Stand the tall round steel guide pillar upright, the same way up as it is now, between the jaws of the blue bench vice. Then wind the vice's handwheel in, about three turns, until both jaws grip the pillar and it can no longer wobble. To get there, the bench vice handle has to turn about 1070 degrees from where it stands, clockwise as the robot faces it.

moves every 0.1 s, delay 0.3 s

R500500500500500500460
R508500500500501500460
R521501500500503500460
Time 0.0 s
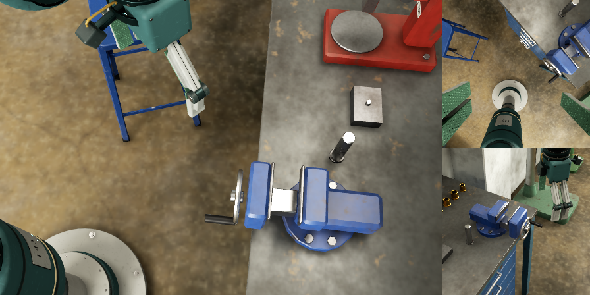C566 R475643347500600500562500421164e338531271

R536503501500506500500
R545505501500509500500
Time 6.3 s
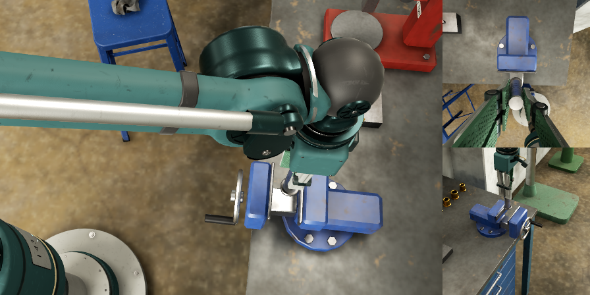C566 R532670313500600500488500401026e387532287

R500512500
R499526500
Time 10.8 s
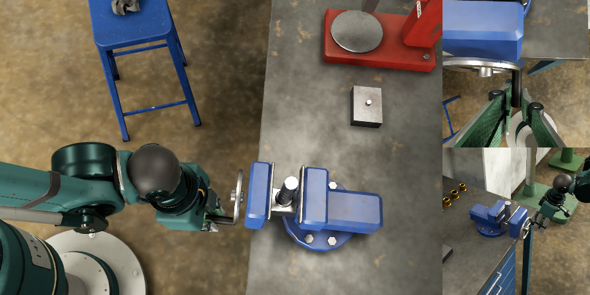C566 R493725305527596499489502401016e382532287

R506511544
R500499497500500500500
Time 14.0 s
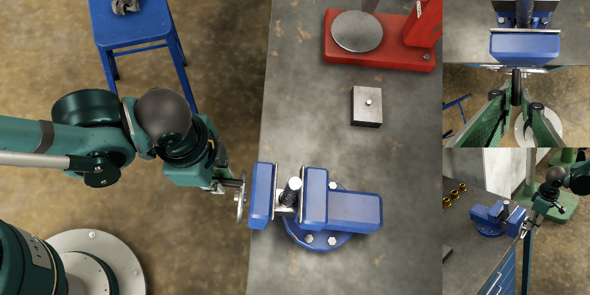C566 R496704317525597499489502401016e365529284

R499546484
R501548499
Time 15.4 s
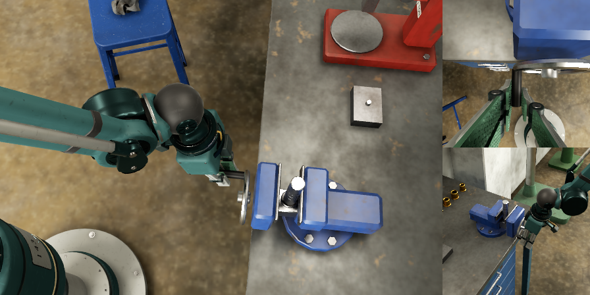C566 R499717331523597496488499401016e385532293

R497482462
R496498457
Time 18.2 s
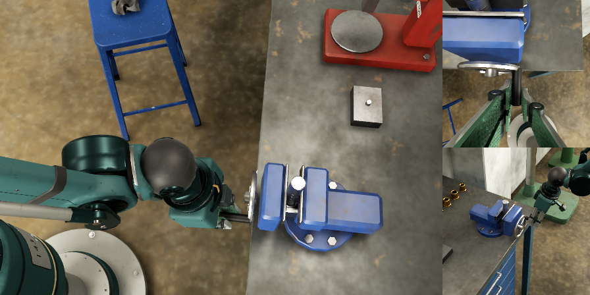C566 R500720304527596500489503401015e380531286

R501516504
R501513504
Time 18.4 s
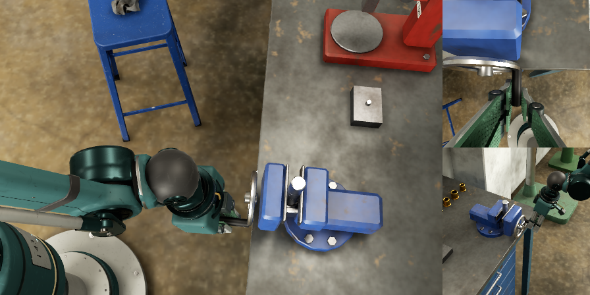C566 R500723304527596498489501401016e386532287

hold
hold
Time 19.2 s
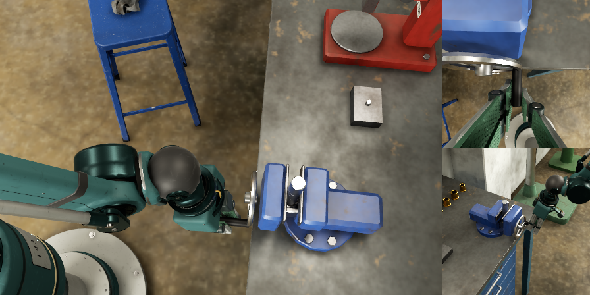C566 R500724304526597497489500401016e388533288

hold
R500500500
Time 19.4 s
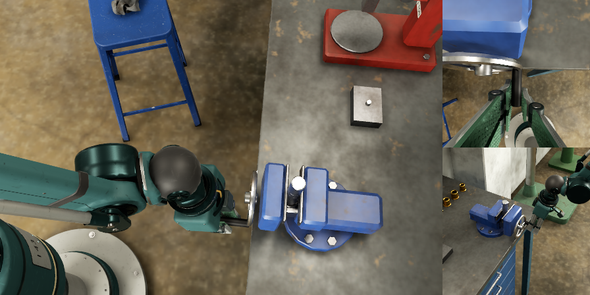C566 R500724304526597497489500401017e388533288

R500498500
R497488500
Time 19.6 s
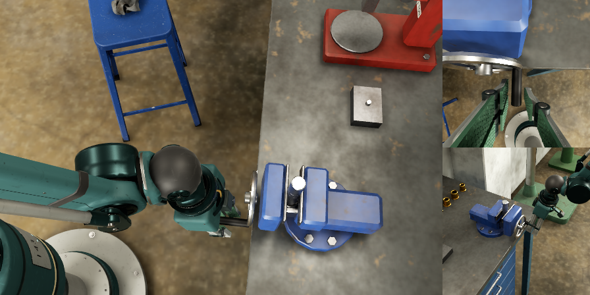C566 R499724304525597497488499401046e388533288

R493477501500500500519
R490465501
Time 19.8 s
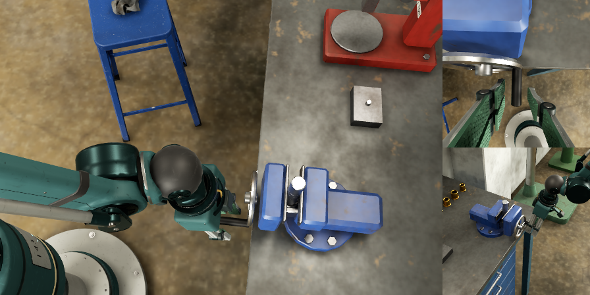C566 R499723304525597496488499401046e388533288

R489458501500500499540
R488457501500500499540
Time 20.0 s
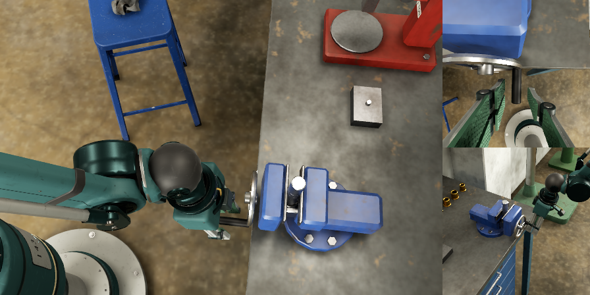C566 R498717304524597496488499401046e381531287

R490461501500500499535
R492469501
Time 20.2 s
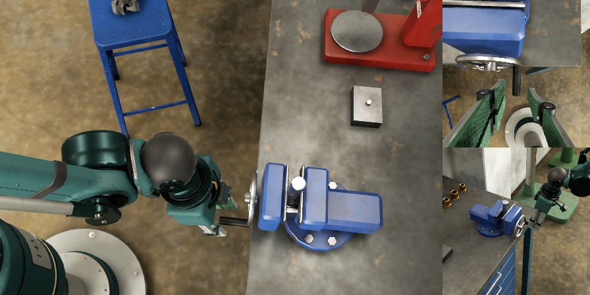C566 R495707305524597496488499401065e368530284

R494478501
R497489501
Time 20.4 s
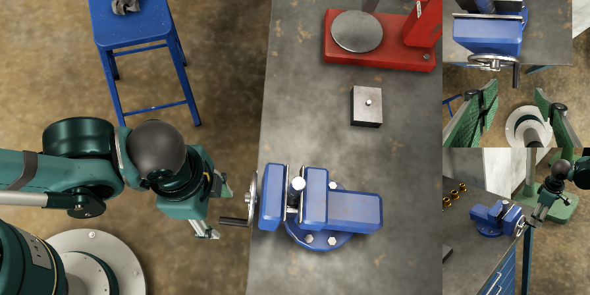C566 R493698305524597496488499401090e356529282

hold
hold
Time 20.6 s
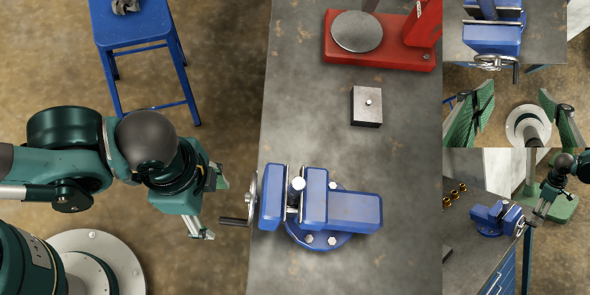C566 R492695305524597496488499401090e350530280

hold
hold
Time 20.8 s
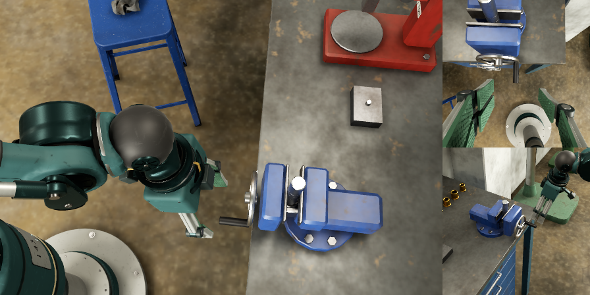C566 R491694305525597496488499401090e349530280

hold
hold
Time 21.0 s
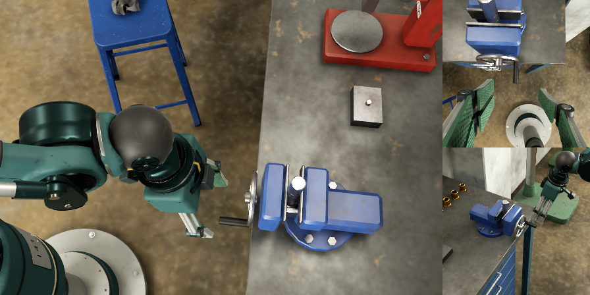C566 R491694305525597496488499401090e349530280

hold
hold
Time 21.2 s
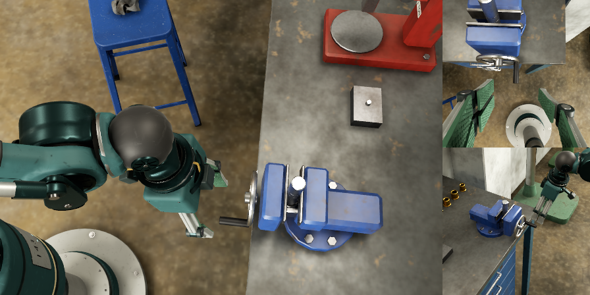C566 R491694305525597496488499401090e349530280

hold
hold
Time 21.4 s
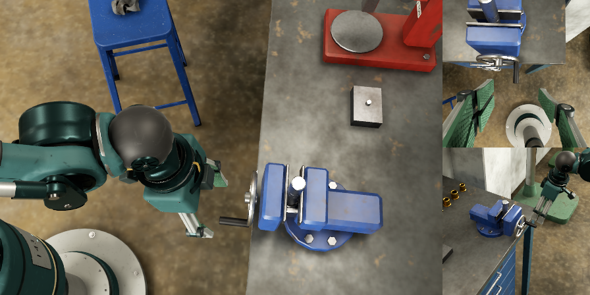C566 R491694305525597496488499401090e348530280

hold
hold
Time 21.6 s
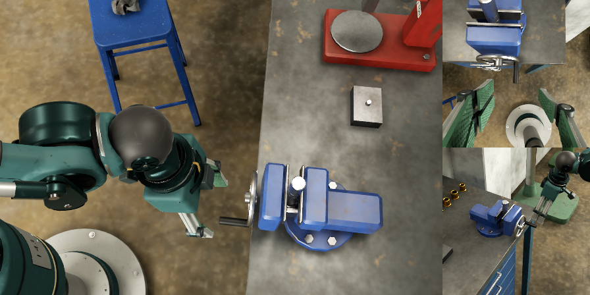C566 R491694305525597496488499401090e348530280

hold
hold
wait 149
done
